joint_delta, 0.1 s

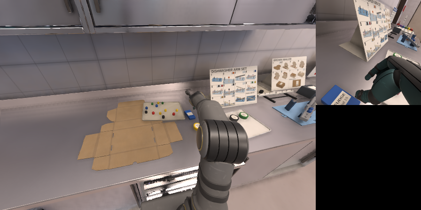R joints 13 14 -7 99 -40 31 99, 546 -225 97, 47 6 -88, 15 -99 2, 16, tips 13 20 105, 13 59 105, 5 37 62. Torso joints 463. Base. Camera 25 141 565, 78 -16 -61, -20 -98 0

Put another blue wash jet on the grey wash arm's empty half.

R484546543459523477435501t500500500i500500500m500500501 B500500500
